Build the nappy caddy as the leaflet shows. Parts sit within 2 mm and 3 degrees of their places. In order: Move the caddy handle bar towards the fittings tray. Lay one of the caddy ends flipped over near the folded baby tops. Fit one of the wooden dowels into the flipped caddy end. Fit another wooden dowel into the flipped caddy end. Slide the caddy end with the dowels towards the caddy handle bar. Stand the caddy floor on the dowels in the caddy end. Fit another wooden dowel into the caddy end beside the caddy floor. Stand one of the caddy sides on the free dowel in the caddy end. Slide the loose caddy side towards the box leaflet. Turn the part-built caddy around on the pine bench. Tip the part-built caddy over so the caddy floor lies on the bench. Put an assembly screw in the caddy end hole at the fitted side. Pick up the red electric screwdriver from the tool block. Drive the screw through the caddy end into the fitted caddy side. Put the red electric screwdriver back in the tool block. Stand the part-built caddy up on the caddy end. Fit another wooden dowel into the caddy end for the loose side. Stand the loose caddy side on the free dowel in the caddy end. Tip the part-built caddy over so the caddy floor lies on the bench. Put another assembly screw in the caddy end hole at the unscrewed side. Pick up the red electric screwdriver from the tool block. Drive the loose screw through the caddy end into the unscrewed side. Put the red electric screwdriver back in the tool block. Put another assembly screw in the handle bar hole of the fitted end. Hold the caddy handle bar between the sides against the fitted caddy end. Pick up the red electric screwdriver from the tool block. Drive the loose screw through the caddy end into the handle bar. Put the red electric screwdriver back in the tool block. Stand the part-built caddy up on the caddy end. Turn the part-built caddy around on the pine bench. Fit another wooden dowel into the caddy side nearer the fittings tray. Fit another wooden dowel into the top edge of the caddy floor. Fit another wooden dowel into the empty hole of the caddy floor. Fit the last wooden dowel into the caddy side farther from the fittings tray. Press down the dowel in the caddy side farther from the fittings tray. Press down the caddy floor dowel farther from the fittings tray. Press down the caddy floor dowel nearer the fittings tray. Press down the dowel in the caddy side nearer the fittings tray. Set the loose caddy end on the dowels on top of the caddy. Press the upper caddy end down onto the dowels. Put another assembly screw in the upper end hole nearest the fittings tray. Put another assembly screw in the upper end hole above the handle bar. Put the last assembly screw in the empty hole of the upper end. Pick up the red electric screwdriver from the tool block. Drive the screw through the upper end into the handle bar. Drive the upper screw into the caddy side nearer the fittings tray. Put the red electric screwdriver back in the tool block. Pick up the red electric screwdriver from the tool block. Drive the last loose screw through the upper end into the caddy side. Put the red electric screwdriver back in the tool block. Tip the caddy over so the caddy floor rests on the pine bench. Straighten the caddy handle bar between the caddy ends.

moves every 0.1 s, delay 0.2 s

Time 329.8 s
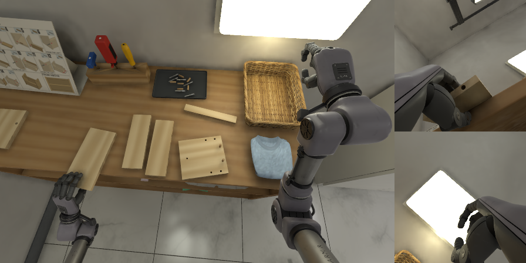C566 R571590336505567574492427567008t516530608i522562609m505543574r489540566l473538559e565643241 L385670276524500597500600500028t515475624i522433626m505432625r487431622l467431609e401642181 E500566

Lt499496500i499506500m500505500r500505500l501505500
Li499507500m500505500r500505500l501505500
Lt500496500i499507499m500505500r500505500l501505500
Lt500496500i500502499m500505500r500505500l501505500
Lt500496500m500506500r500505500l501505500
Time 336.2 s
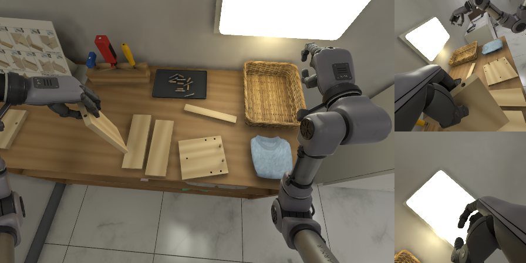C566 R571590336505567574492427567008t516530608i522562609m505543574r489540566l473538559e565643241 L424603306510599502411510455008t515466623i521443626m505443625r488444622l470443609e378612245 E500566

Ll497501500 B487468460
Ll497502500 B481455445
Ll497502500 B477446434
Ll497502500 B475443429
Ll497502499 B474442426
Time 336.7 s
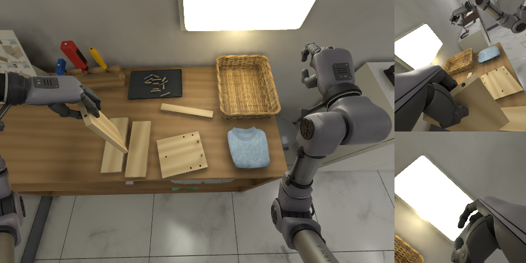C566 R571590336505567574492427567008t516530608i522562609m505543574r489540566l473538559e565643240 L424603307510599502411510455008t515466623i521443626m505443625r488444622l470444609e378612245 E500566

L499499499l497502499 B475445429
Ll497502500 B477450436
Ll496500500 B482459448
Ll496500500 B488470463
Ll496501500 B494485481
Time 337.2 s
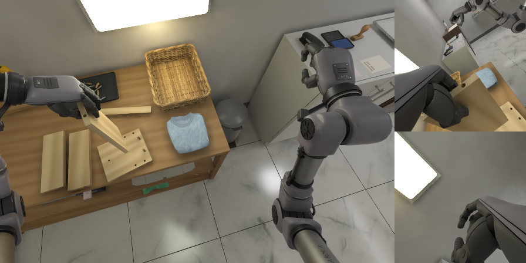C566 R571590336505567574492427567008t516530608i522562609m505543574r489540566l473538559e565643241 L425603306510599502411510455008t515466623i521443626m505443625r488444622l470444609e377612245 E500566

Ll496501500
hold
hold
hold
hold
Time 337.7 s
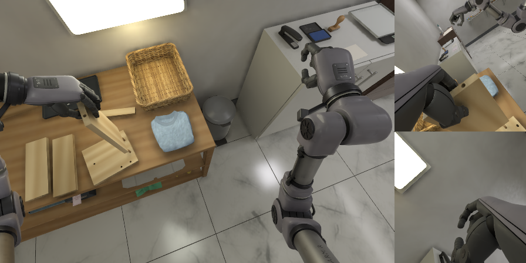C566 R571590336505567574492427567008t516530608i522562609m505543574r489540566l473538559e565643241 L424602306510600502411509455008t514466623i521443626m505443625r488444622l470443609e378612245 E500566

hold
hold
hold
L501499500
hold
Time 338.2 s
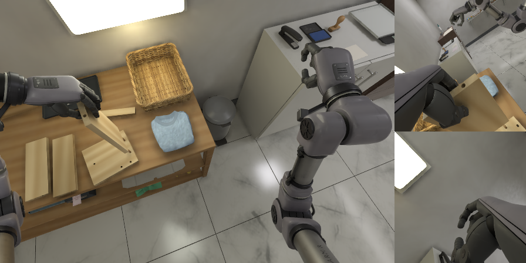C566 R571590336505567574492427567008t516530608i522562609m505543574r489540566l473538559e565643241 L424603306510599502411510455008t514466623i521443626m505443625r488444622l470443609e378612245 E500566

hold
hold
L501505500500499501500
L501511500499498501500
L501513500
L501511500499499500500
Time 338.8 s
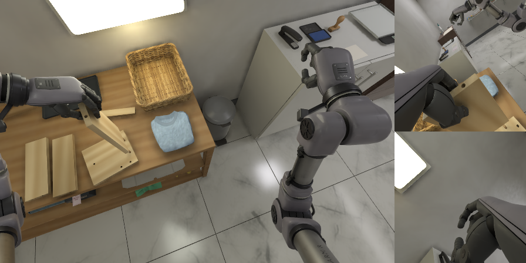C566 R571590336505567574492427567008t516530608i522562609m505543574r489540566l473538559e565643241 L425605306509600502412509454008t514466623i521443626m505443625r488444622l470443609e378613244 E500566

L501506500
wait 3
Lt505458477
hold
L499499500
hold
L499500500
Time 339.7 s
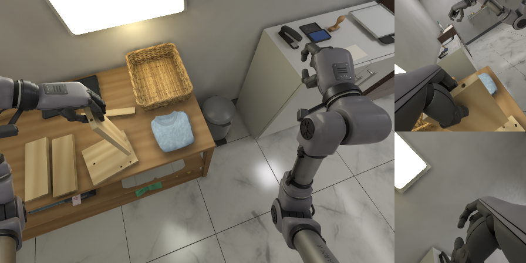C566 R571590336505567574492427567008t516530608i522562609m505543574r489540566l473538559e565643241 L425608306509600501412508453008t515467624i521443626m505443625r488444622l470443609e378614242 E500566

L500503500
L500505500
L500505500
L500504500
L500505500
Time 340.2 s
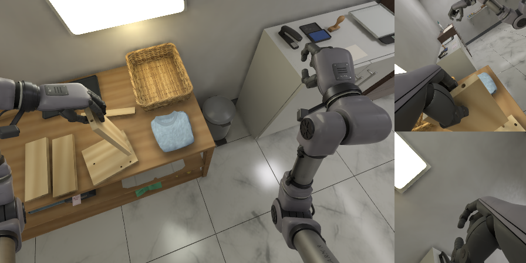C566 R571590336505567574492427567008t516530608i522562609m505543574r489540566l473538559e565643241 L425610306509600501412508453008t514467624i521443626m505443625r488444622l470443609e377615241 E500566

L500506500
L500505500
L500505500
L500507500
L500508500
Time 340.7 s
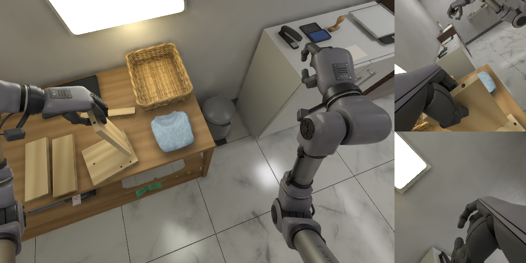C566 R571590336505567574492427567008t516530608i522562609m505543574r489540566l473538559e565643240 L425612306509600501412508453008t514467624i521443626m505443625r488444622l470443609e377615240 E500566

L500498500
hold
hold
hold
hold
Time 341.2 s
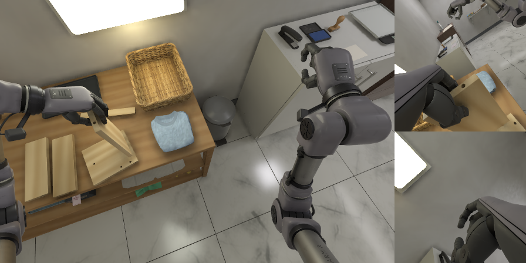C566 R571590336505567574492427567008t516530608i522562609m505543574r489540566l473538559e565643241 L425612306509600501412508453008t514467624i521443626m505443625r488444622l470443609e378616240 E500566

hold
L499498500t505464482i498527486m500510495
Lt504471488i498523489m500508496r500507497
Lt502479493i498519492m500506498r500506497
L500499500t501486496i499515494m500504499r500505498l500499500
Lt501488497i499513495m500502499r500504498
Lt501489497i499511496r500503499
L500501500t500491498i499509497m500501499r500502499l500498500
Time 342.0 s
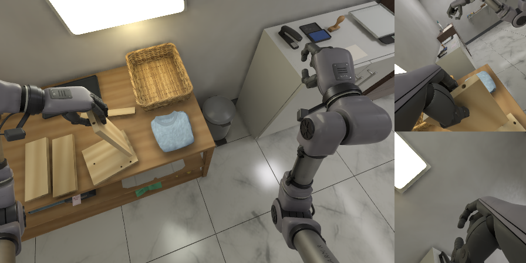C566 R571590336505567574492427567008t516530608i522562609m505543574r489540566l473538559e565643241 L425612306509600501412508453011t515469625i521444626m505444626r488445621l470442609e377615240 E500566

L500510500t500492498r500501499
L500521500i499508497
L500529500499500501500t500492498m500501500l500498501
L500529499t501493498m501500500r500499500
L500524499
L499519499i499507498l500501500
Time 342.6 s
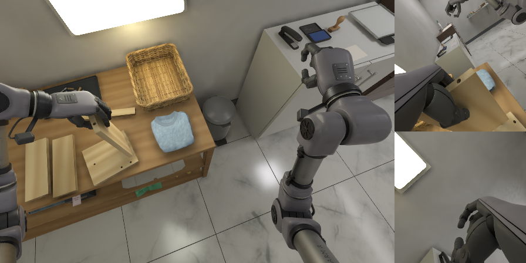C566 R571590336505567574492427567008t516530608i522562609m505543574r489540566l473538559e565643240 L425620307508600501412508454011t514470625i521444626m505443625r488445621l469440609e378619236 E500566

L499517499m500501499l500502500
L500518499i500506498r500499500
L500516498
Ll500502500
hold
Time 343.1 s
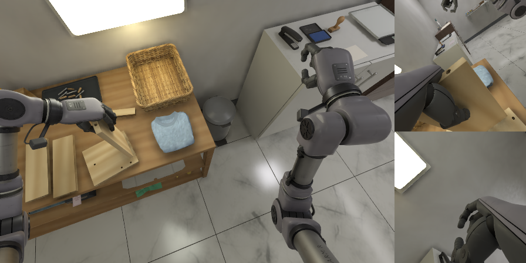C566 R571590336505567574492426567008t516530608i522562609m505543574r489540566l473538559e565643240 L425625307508600502412508454011t515471624i521445626m505444625r488443621l469441610e378621234 E500566

Lr500499500
hold
L498515497l500502500
L498517496
L498517496
L498517496
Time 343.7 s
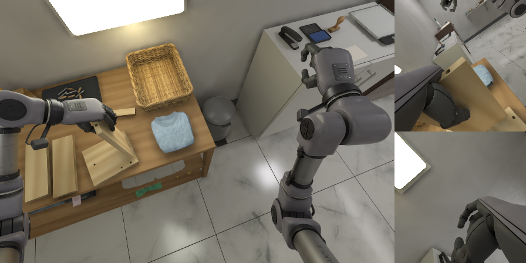C566 R571590336505567574492426567008t516530608i522562609m505543574r489540566l473538559e565643240 L425625307507600502412507454011t515470624i521444626m505444625r488442621l470444610e378620233 E500566

L498518496r500499500l500502500
L498518496
L498518496
L498518496
Ll500502499
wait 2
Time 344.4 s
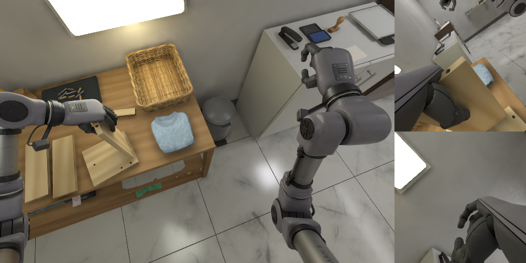C566 R571590336505567574492426567008t516530608i522562609m505543574r489540566l473538559e565643240 L425626307507600502411507454011t516470624i521444626m505444625r488441621l471446609e378621233 E500566

L498519496t500496499i500503499l500501500
Lt500499500i500500501l500500501
Lt500501500i500499500m500499500r500499500l500499500
L498518495l500498500
Lt500501500i500499499m500498500r500498500
Lt500501500i500498500m500498500r500498500l500498500
Lt500505500i501495500m500494500r500495500l499495500
Lt500507500i501490500m500490501r499492500l498489500
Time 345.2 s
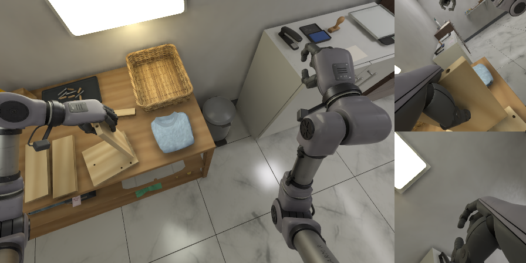C566 R571590336505567574492426567008t516530608i522562609m505543574r489540566l473538559e565643240 L425626307507600503411507454015t516473625i521443626m505442625r488440621l470444609e378621233 E500566

Lt500505500i501490500l498491500
Lt500501500l498493500
Lt500498500m500498500r500499501l499495500
Lt500497500
Li500500499
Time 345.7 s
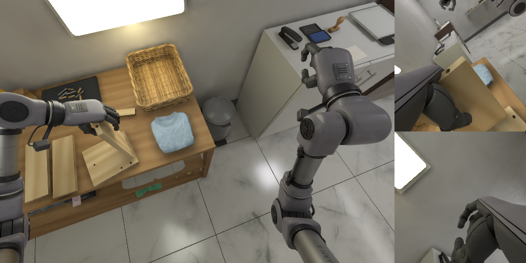C566 R571590336505567574492426567008t516530608i522562609m505543574r489540566l473538559e565643240 L425626307507600503411507454031t515478625i522432626m505432626r487431621l468434609e378621233 E500566

L497519495
hold
L498520495
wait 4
L499520492
L501520488
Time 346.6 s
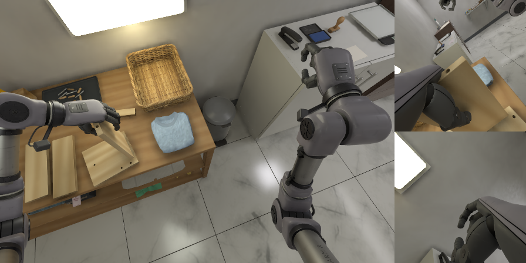C566 R571590336505567574492426567008t516530608i522562609m505543574r489540566l473538559e565643240 L425626307507600503411507454029t516475625i522432625m505432625r487432622l467431610e378621233 E500566

L502520486
L501521488
L497521495
L491521504
L490521507
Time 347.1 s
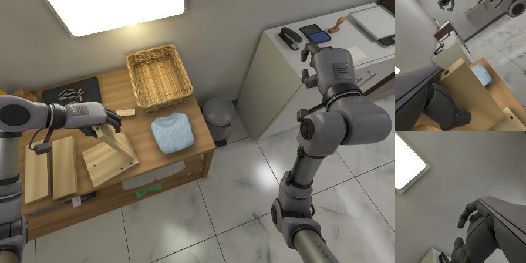C566 R571590336505567574492426567008t516530608i522562609m505543574r489540566l473538559e565643240 L426627305506600502411507454029t516475625i522432625m505432625r487432622l467431610e378621232 E500566

L491520504
L495520496
L502520485
L505520481
L502520485
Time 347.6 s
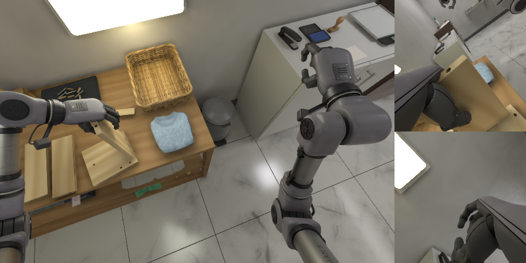C566 R571590336505567574492426567008t516530608i522562609m505543574r489540566l473538559e565643240 L425627307505600503412506454029t516475625i522432625m505432625r487432622l467431610e378621232 E500566

L498520493
L492521502
L490521506
L491521503
L494521497
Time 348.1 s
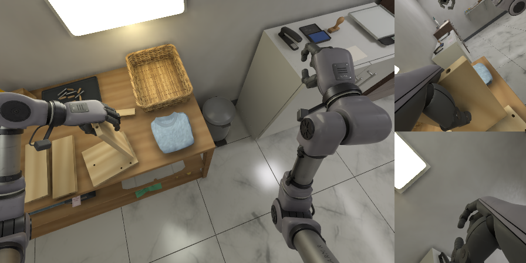C566 R571590336505567574492426567008t516530608i522562609m505543574r489540566l473538559e565643240 L425627308506600502411506454029t516475625i522432625m505432625r487432622l467431610e379621234 E500566

L497521491
L499521489
hold
hold
hold
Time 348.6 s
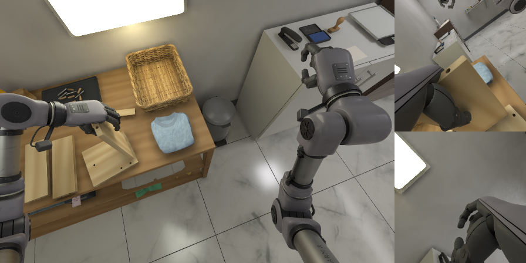C566 R571590336505567574492426567008t516530608i522562609m505543574r489540566l473538559e565643240 L425628307505600503412506454029t516475625i522432625m505432625r487432622l467431610e378621232 E500566

L499521491
L502521486
L503521485
L502521486
L498522493
L492522502
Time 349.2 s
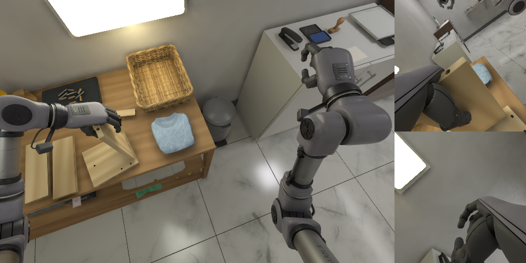C565 R571590336505567574492426567008t516530608i522562609m505543574r489540566l473538559e565643240 L426628305506600502412506454029t516475625i522432625m505432625r487432622l467431610e378622231 E500566

L490522505
L491521502
L495521495
L502521485
L504521481
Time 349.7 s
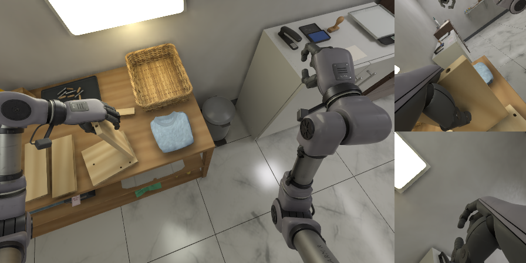C566 R571590336505567574492426567008t516530608i522562609m505543574r489540566l473538559e565643240 L425628308505600503411506454029t516475625i522432625m505432625r487432622l467431610e378621233 E500566

hold
L498521492
L492521502
L490522506
L491521503
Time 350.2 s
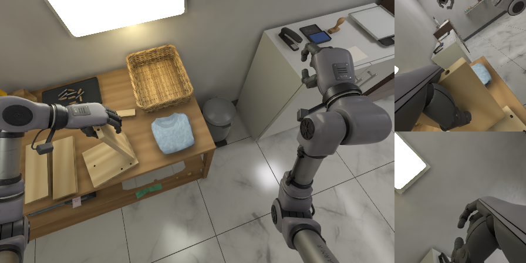C566 R571590336505567574492426567008t516530608i522562609m505543574r489540566l473538559e565643240 L426628306506600502411506454029t516475625i522432625m505432625r487432622l467431610e378622232 E500566

L494521497
L497521491
L499521489
hold
hold
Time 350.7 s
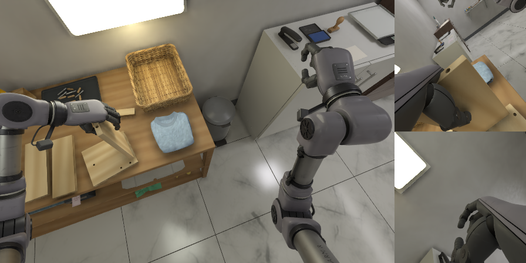C566 R571590336505567574492426567008t516530608i522562609m505543574r489540566l473538559e565643240 L425628307505600503412506454029t516475625i522432625m505432625r487432622l467431610e378622232 E500566

hold
L499521491
L501521487
L502521485
hold
L498522493
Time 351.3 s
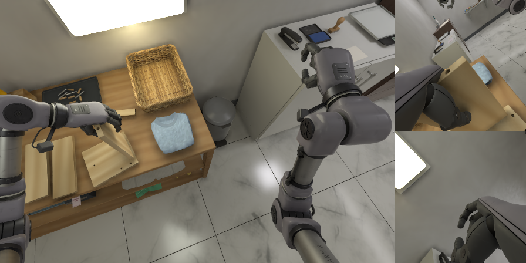C565 R571590336505567574492426567008t516530608i522562609m505543574r489540566l473538559e565643240 L426628306505600502412506454029t516475625i522432625m505432625r487432622l467431610e378622231 E500566

L492522502
L489522506
hold
L494521497
L497521491
